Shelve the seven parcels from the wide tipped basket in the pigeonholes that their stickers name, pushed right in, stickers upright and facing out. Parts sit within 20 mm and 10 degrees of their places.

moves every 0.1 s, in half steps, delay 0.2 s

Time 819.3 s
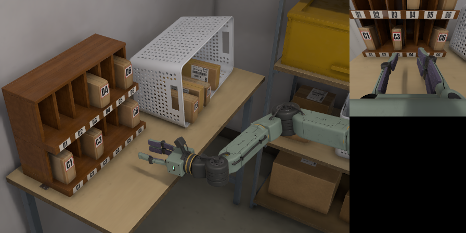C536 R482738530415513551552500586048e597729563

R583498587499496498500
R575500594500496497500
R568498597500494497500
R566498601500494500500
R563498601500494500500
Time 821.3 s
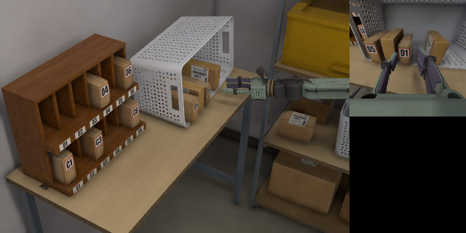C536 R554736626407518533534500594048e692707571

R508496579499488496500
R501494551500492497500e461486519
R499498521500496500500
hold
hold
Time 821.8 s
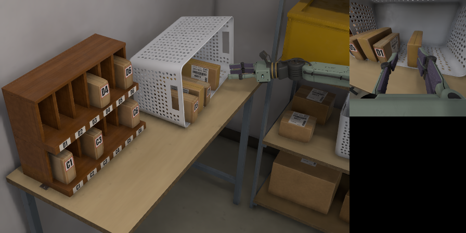C536 R559734648405521522523500597048e683705575

hold
hold
R490504503498502491511
R481508508493504482500
R471512511490508472500
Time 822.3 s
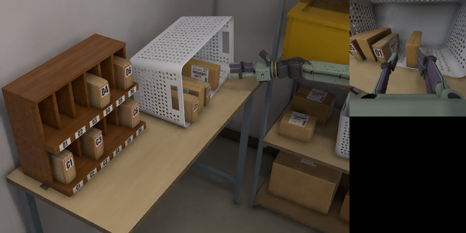C536 R559734649405521522523500597048e683705575

R467516514488510466500
R466516512488510463500
R469514516488512463500
R472510516489512465500
R473506515488510463500e392426486
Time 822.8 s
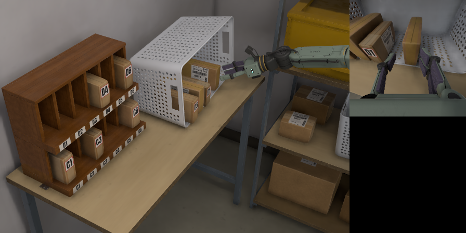C536 R550739652417549525531503595059e663679578

R475504513488510463500e392444483
R475506513488512463500e395466483
R475504513488512463500e398484486
R476506512489510465500e406504490
R481504511491508471500e421516493
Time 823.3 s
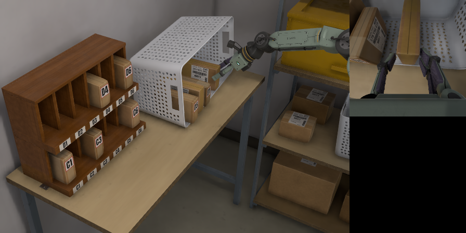C536 R544740656438575525540502592059e637667575

R487506506493506479500e444520495
R494504502495504488500e469512497
R498502501499502496500
hold
hold
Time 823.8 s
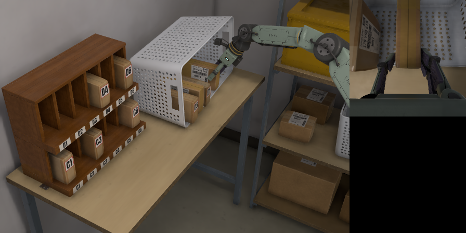C536 R541741657452585523544501590059e625670573

hold
hold
R500500500500500500460
R500500500500500500460
R500500500500500500460
R500500500500500500460
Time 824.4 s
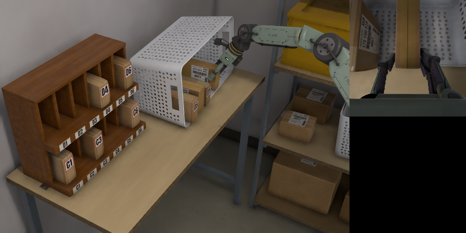C536 R541741657452585523544500590054e625670573

R500500500500500500460
R500500500500500500490
R500500500500500500490
R500500500500500500490
Re508506504
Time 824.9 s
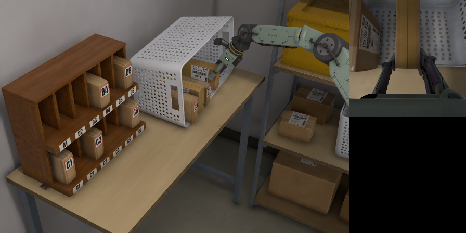C536 R541741657452585523544500590044e625670573

Re518514509
Re524522514
Re527528517
R500500500e526530515
Re526534515
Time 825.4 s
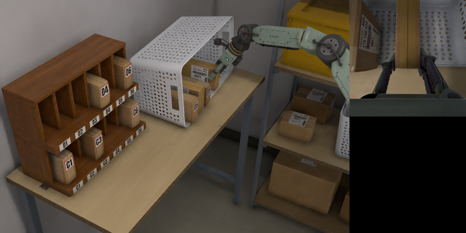C536 R541741657452585524545500590044e628673575

Re523538515
Re519538513
Re517540512
Re515542511
Re512546511
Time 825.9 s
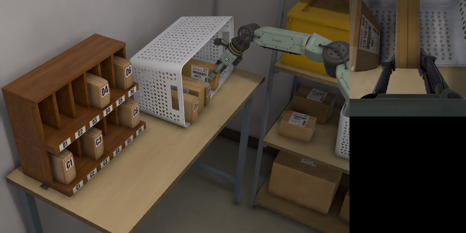C536 R541741657452585523545500590044e633681579

Re512550508
R507496496e519540507
R527488488e544520506
R549480478
R572480464
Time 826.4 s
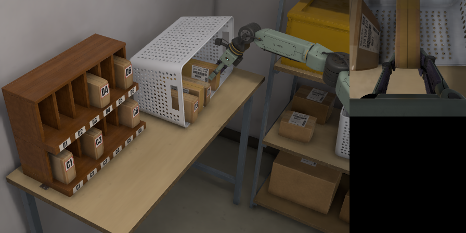C536 R543740656453585523545500590044e639693582

R585484455
R594492451
R600492448
R603494446
R594492435498504501500
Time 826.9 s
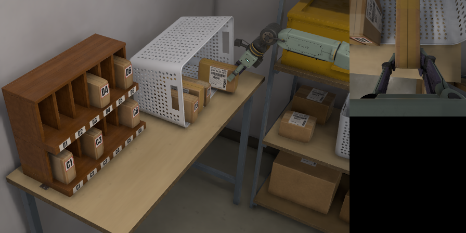C536 R564737646453585524545499589044e668689579

R571494420497514500500
R539496406499522498500
R500500396499532498500
R469502396498536501500e490440485
R453502396498538501500e470468504
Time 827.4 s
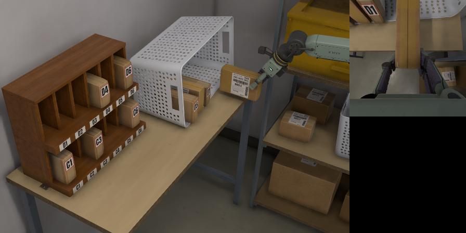C536 R579735628456585530555499584044e687682571

R450502401498538501500e457498520
R447500401498540501500e439508530
R445502405498538501500e419496528
R443502407498538501500e405508532
R442500408500538500500e389506529
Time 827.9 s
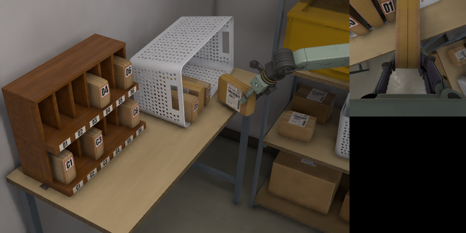C536 R568736602469585543581500559044e679675572

R438500409500538500500
R432502408500540500500
R429502414501540502500
R426500416501540502500
R425500419501538502500
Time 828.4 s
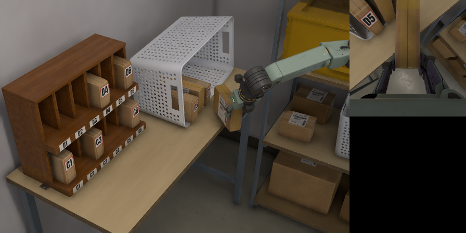C536 R550736576488585551597499524044e641673577

R422500419500536503500
R418500423501536502500e363498447
R415500425501538502500e366498435
R412500428501538502500
R410500426500538503500
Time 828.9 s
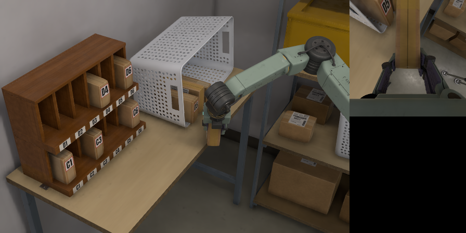C536 R529737557506585553599500490044e605673566

R413500429501536502500
R413502429501536502500e394524403
R411500431501536502500e401516387
R419500437501532502500e416514386
R435498450503524503500e434512399
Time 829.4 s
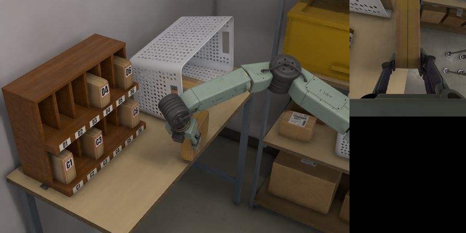C536 R509737540522585548591499460044e581678549

R459498469503516503500e460508429
R481498487e482502466
Re495500491
hold
hold
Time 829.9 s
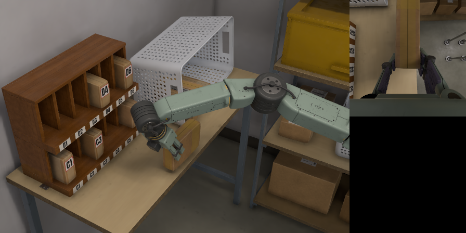C536 R497737530529585544584501445044e567681527

hold
R501500502502502499500
B501503500
R500498500 B501508500
R499498498 B502516500
B502522500
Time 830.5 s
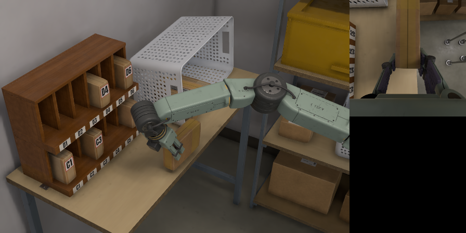C536 R497737530529585544583501444044e567681527

B502529500
B502534500
B503538500
B504540500
B504543500
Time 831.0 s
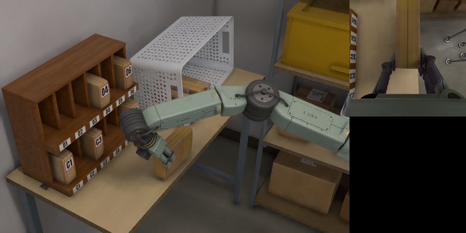C536 R489737519529585544583501445044e560681517

B503543500
B503543500
B503541500
B503539499
B503534499
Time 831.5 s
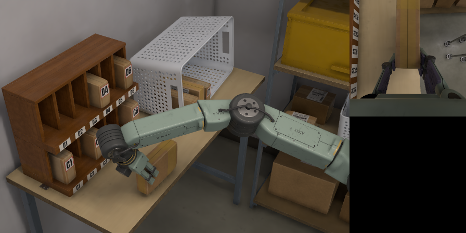C536 R476737501529585544583501445044e547681499

B503529500
B502524500
B501517500
B501511500
hold
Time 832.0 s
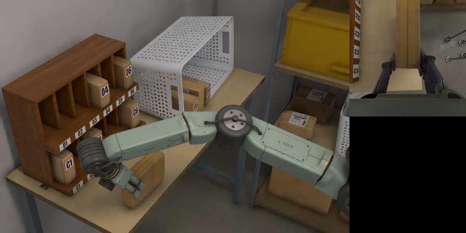C536 R466737488529585544583501444044e536681485

hold
hold
hold
hold
hold
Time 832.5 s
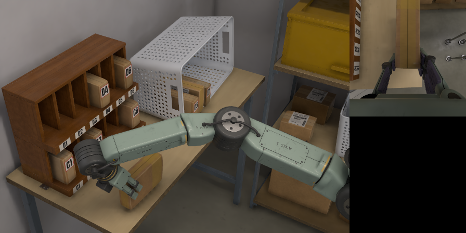C536 R466737488529585544583501444044e535681484

hold
R506506501
R511514501500498497500
R510522502
R504522499
R502514499
R500504497500500500500
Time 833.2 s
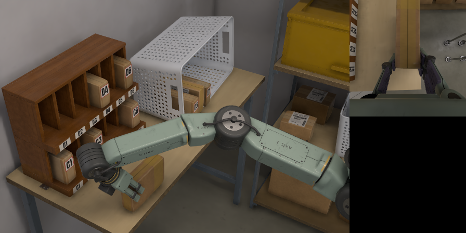C536 R467741488530585544584500445044e536682486

R500498500
hold
R500500500500500500525
R500500500
hold
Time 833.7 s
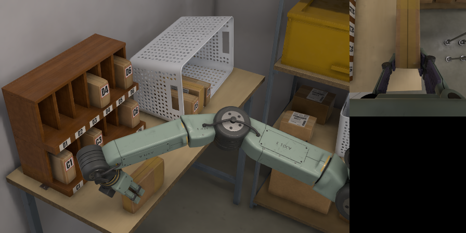C536 R467742488529585544584500445044e536682486

hold
hold
hold
R500498500
R503488503502492499500
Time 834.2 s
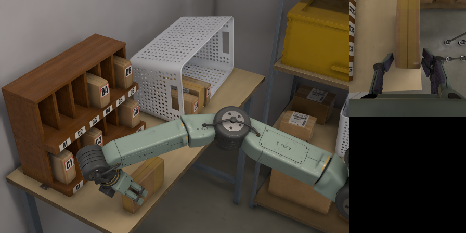C536 R467742488529585544584500445069e536682486

R508476506504480499500
R510464510509470498500
R512454511510464497500
R513450513509462495500
R513454513507462496500
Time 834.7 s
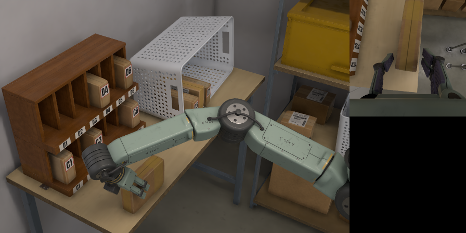C536 R469736489523583552591501459070e539678489

R507462515507462496500
R503470516506462498500
R495482519506462501500
R493490519504460502500e533488537
R490496519503460500500e531506544
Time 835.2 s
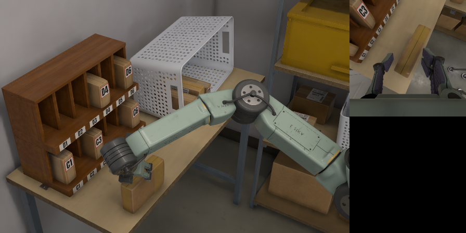C536 R471726494502578563600501496070e549665496

R488498520503460500500e531518550
R488498523503460503500e532522551
R488496520503462503500e535524552
R488496520503462503500e535530552
R488496520504460502500e536532550
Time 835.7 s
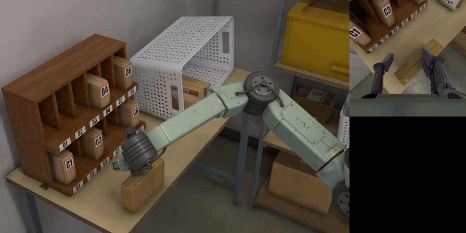C536 R468725499479576561595502531070e557669509

R489498522504460502500e539536551
R490498519503460503500
R488496520503460503500
R488496520503460503500
R490496519503462500500
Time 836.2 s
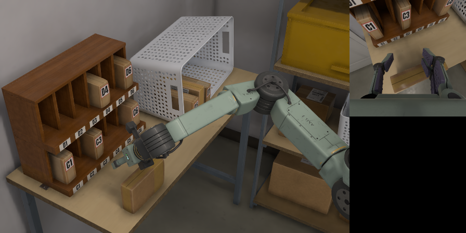C536 R465724504457574552578502562070e568675520

R490498519503460500500
R493496519503460503500
R497498521502462506500
R501498520501462507500
R505500522500462510500
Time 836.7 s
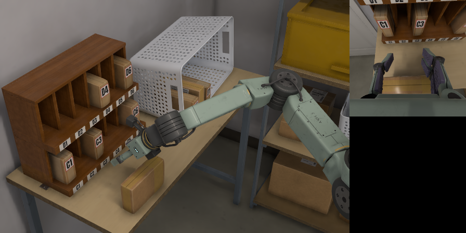C536 R463723508441572537555501584070e577677527

R512500521500462513500
R519502523499462514500
R525502521498462517500
R529500523497464518500
R535502523497466521500
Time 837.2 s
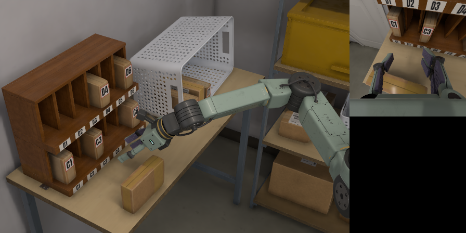C536 R465723514426565515524504597069e594685535

R538502523495466522500
R539504522495466522500
R538502523495466522500
R538504523495466522500
R538504523495466522500
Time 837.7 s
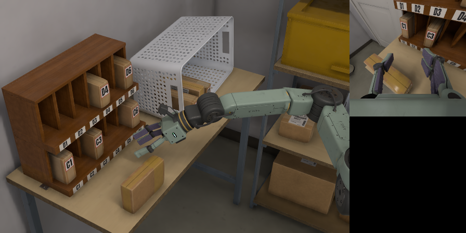C536 R475723520413548486489509599070e618703540

R538504521497466521500
R538502521497466521500
R538502521495464522500
R538502521495466522500
R538506521497464521500
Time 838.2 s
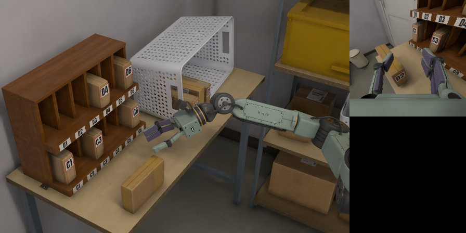C536 R485724525413532462462508592070e624726536

R537508519497464521500
R531518516497464518500
R526532512497462513500
R517546504499460508500
R510554500498460504500
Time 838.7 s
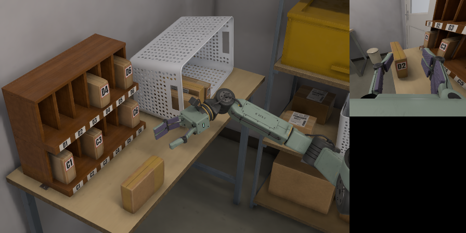C536 R494726531425515436435502576070e619742531

R506552498500466500500
R502540499502476499500
R500520497502486499500
R499508498502494499500
hold
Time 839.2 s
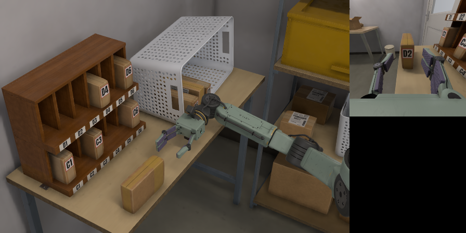C536 R496738531445511417417500555070e603741530

hold
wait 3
R500502497
hold
hold
hold
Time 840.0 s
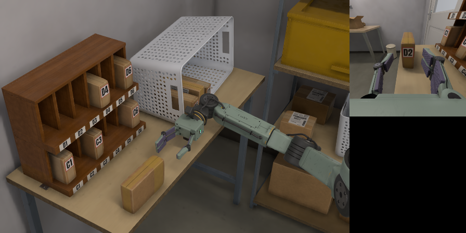C536 R496738531446512417416500555070e603741531

hold
R500498500e512478511
Re519456520
Re520442525
Re516440523
Re512438521
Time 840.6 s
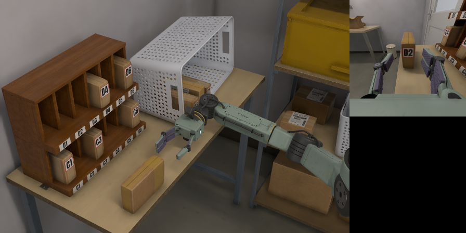C536 R496738531446512417416500555070e606734534

Re510434518
Re503430516
Re497430513
R500502500e494436508
Re491438505
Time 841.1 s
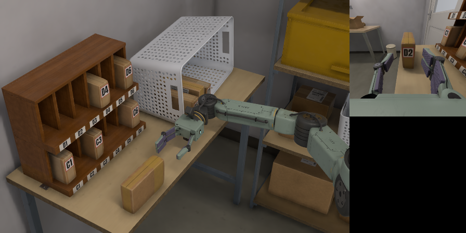C536 R496738531446512417416500555070e608720538

Re484432503
Re483442501
R500498500
hold
hold
